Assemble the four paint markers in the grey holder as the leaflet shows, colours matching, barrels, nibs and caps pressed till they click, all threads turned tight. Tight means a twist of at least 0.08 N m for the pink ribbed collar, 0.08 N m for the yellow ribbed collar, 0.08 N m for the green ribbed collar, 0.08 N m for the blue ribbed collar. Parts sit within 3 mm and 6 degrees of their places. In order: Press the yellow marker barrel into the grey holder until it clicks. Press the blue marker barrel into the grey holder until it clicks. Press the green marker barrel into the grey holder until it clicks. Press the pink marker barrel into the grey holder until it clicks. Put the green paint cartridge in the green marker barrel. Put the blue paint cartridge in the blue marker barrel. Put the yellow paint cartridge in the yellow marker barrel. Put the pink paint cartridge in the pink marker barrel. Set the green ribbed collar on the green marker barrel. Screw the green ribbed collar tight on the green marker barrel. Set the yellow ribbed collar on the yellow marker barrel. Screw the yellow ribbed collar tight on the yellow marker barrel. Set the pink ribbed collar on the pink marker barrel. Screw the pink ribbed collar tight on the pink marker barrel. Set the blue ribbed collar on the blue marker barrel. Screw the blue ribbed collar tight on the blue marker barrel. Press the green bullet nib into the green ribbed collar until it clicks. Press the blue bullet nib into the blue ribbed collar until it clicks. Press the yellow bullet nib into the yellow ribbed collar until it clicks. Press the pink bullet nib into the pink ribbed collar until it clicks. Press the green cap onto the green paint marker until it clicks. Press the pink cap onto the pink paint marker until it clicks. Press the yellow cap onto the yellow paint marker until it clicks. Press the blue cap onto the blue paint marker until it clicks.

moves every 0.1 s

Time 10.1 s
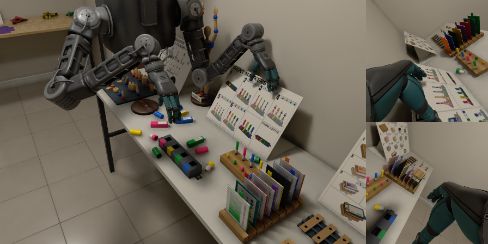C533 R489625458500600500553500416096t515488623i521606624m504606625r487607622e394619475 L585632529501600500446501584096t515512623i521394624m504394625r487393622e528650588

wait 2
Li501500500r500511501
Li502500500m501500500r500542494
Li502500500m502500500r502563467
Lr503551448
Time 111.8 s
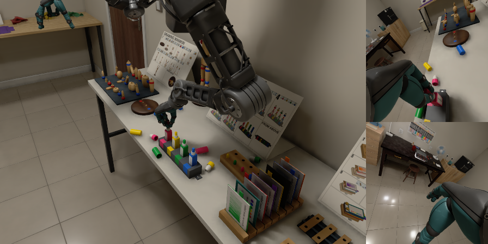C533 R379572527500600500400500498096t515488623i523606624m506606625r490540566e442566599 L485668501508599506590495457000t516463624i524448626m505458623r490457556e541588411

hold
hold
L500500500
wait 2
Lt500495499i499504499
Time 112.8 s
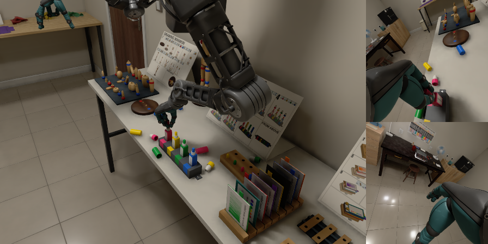C533 R379572527500600500400500498096t515488623i523606624m506606625r490540566e442566599 L485668502508599506590495457000t516467623i524446627m505457621r490457556e541588411

L500487500t499522500i500471498m501464503r500501505
L502481500500502500500t499520501i499470495m500459500r500503506
L505478499501505500500t499511500i499483498m500479499r500502506
L513479496502510500500i499497500m500495500r500501505
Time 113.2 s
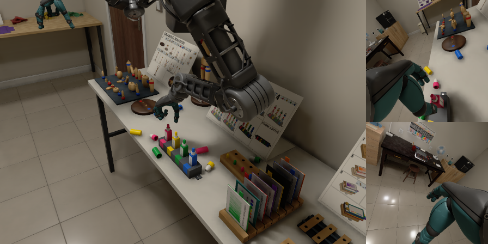C533 R379572527500600500400500498096t515488623i523606624m506606625r490540566e442566599 L486659501509599507587496452054t515486624i524417624m506416624r490460563e542586408

L522484493502515499500t500499500i500503502m500504502
L533489491503520498500i500503501
L540494489504523498500r500500501
L546500487503524497500
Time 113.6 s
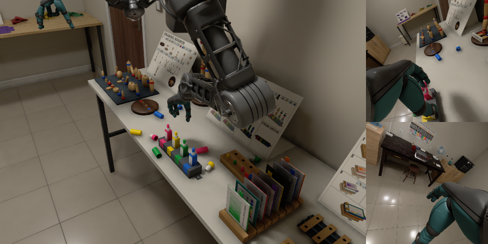C533 R379572527500600500400500498096t515488623i523606624m506606625r490540566e442566599 L502655497513599508568497427050t515486624i524420625m506420626r490460566e538581393

L550504487503524497500e478490468
L551507487503524497500
L550509486503524496500
L551511487503524495500
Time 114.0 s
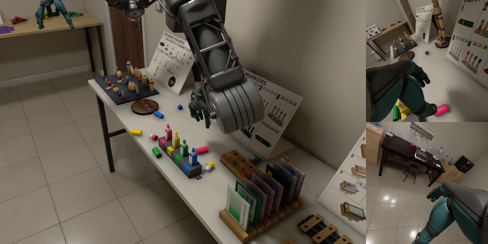C533 R379572527500600500400500498096t515488623i523606624m506606625r490540566e442566599 L525658491520598506537497407050t515486624i524421625m506420626r490460566e529578382

L551513487502524495500
L550515487502524495500
L550516488502524495500
L549518488501524496500
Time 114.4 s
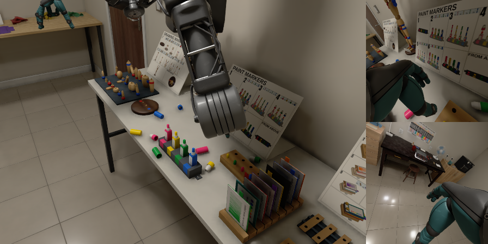C533 R379572527500600500400500498096t515488623i523606624m506606625r490540566e442566599 L547665485527596499502499400050t515486624i524421625m506420626r490460566e521580380

L549519489500524496500
L548521489500524495500
L545522490500523495500
L540523492499522495500
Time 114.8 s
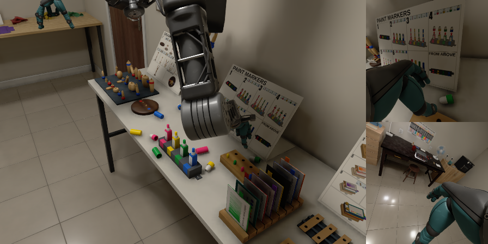C533 R379572527500600500400500498096t515488623i523606624m506606625r490540566e442566599 L568674479531594489467499406050t515486624i524421625m506420626r490460566e514587387

L534523494499519496500
L523523496499516497500
L515521497499513497500
L507517499500508498500e488512520
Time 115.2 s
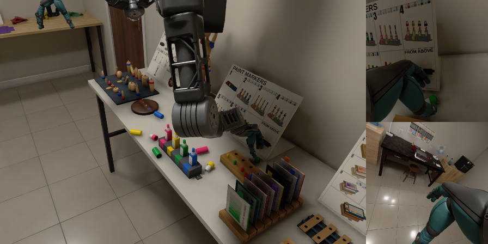C533 R379572527500600500400500498096t515488623i523606624m506606625r490540566e442566599 L577683476531593480447500415050t515486624i524421625m506420626r490460566e509595398

L502513501e492507513
L500507500
hold
L500500500
hold
Lt500495500i500505500m500505500
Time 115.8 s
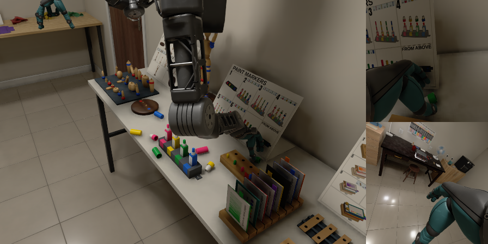C533 R379572527500600500400500498096t515488623i523606624m506606625r490540566e442566599 L578686477532593480446501416050t515486624i524421625m506420626r490460566e507597401

L500504500
L500509500500501500500i500505500m500506500
L499512501t500496500i500505500m500506500
L499513502i500505500m500506500
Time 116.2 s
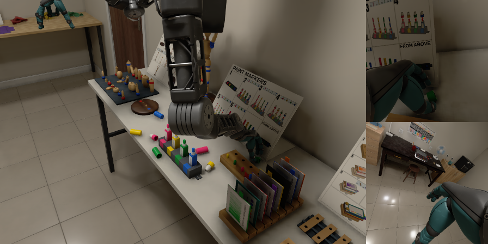C533 R379572527500600500400500498096t515488623i523606624m506606625r490540566e442566599 L578689477531593480445501416038t515480624i524427625m506427626r490460566e506598404

L499513500t500496500i500504500m500506500
L499510500500501500500t500496500i500504500m500506500
L499505500t500496500i500504500m500506500
Lt500496500i500504500m500506500
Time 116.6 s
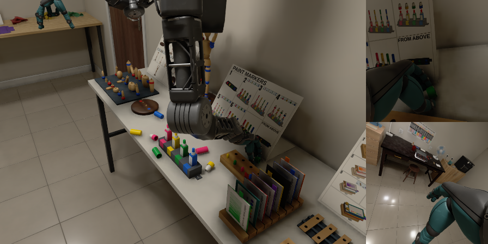C533 R379572527500600500400500498096t515488623i523606624m506606625r490540566e442566599 L577693477531593480444501417027t515476624i524432625m506435626r490460566e505599407

Lt500496500i500505500m500506500
Lt499496500i500505500m500506500
Lt499500500i500505500m500501499
L500501500t500495499i500501500m500502499
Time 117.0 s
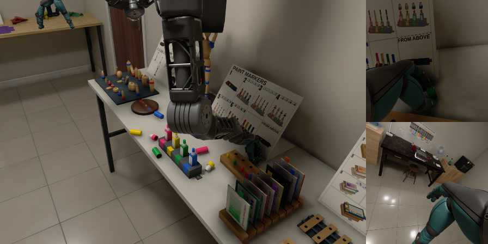C533 R379572527500600500400500498096t515488623i523606624m506606625r490540566e442566599 L577693477531593480444501417021t515475625i524437626m506440626r490460566e505599407

Lt501487497i499503499m500505498r500499498
L500499500t502481495i499505498m500508497r500500497
L500494500i499507497r500500497
L501488500500500501500t502482495i499509497m499510496r500500497
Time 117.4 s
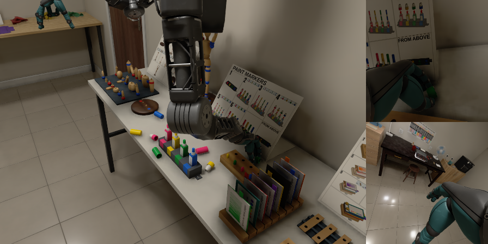C533 R379572527500600500400500498096t515488623i523606624m506606625r490540566e442566599 L577693477531593480444501417019t515472624i523436625m506440626r490460564e505599406

L501482500501501503500r500500497
L498479499503502505500r500500497
L490477499507504509500m500509496r500499497
L481476498510505513500
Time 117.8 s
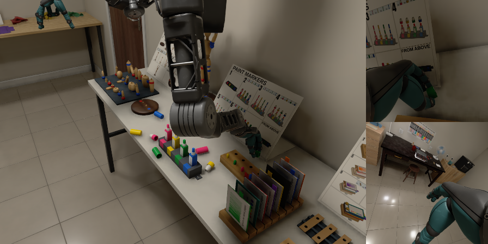C533 R379572527500600500400500498096t515488623i523606624m506606625r490540566e442566599 L575684477523596484442501419018t516472624i524437625m506441625r490459559e508595398

L473476497512506516500r500499497
L466476496514507518500
L460477496516507520500
L458478496517507520500r500499499
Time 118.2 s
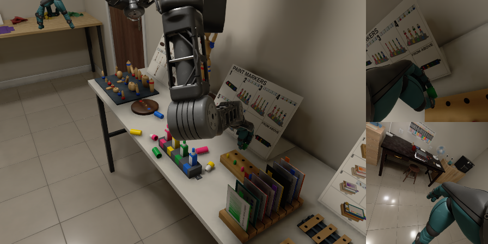C533 R379572527500600500400500498096t515488623i523606624m506606625r490540566e442566599 L560673476496600504434501425018t516472624i524437625m506441625r490458557e506587385

L458480496518507519500
L456482495518507519500
L455484495519506519500
L457486496520505519500
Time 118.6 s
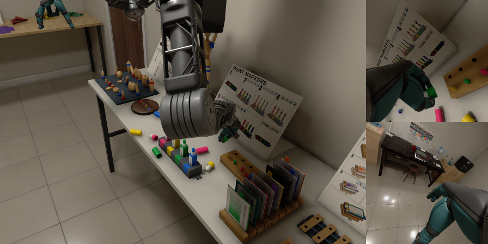C533 R379572527500600500400500497096t515488623i523606624m506606625r490540566e442566599 L539664476470590533426501432018t516472624i524437625m506441625r490457556e504577373

L463490496518504516500
L470492497515504513500
L473494497513504511500
L474495497513503511500
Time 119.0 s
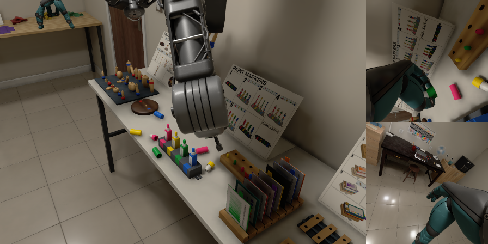C533 R379572527500600500400500497096t515488623i523606624m506606625r490540566e442566599 L524660475457571555422501437018t516472624i524437625m506441625r490457556e510568366

L473497496514503512500e533489501
L473498496515503512500e523495503
L468499497517503513500
L469502497518503514500
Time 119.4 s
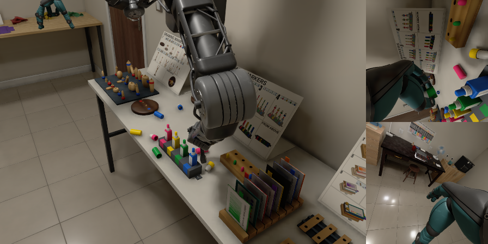C533 R379572527500600500400500498096t515488623i523606624m506606625r490540566e442566599 L512658474449548572419501442018t516472624i524437625m506441625r490457556e520565367

L475506497517502513500
L483510498515501511500
L491512499510501507500
L497512500505501504500
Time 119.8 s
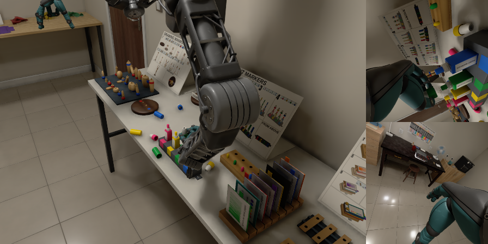C533 R379572527500600500400500498096t515488623i523606624m506606625r490540566e442566599 L504660474446523581417500444018t516472625i524437625m506441625r490457556e523572374

L499508500
L500503500
hold
hold
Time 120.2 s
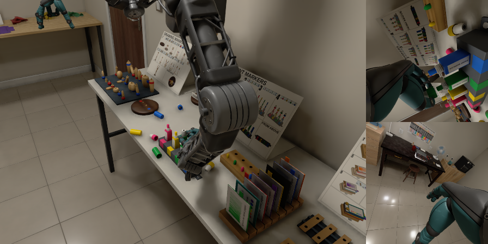C533 R379572527500600500400500498096t515488623i523606624m506606625r490540566e442566599 L503662473446521581417500445018t516472625i524437625m506441625r490457556e523574375

L501500501499500500500
L501501501498500501500
L501501500497500501500
L501501500497500500500
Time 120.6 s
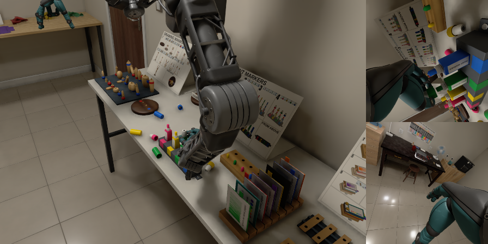C533 R379572527500600500400500498096t515488623i523606624m506606625r490540566e442566599 L504663474446523581417497445018t516472625i524437625m506441625r490457556e524574375

L500503501496500498500t501481494r500499500
L499505502494500496500
L498506502493500495500
L499506501494500496500
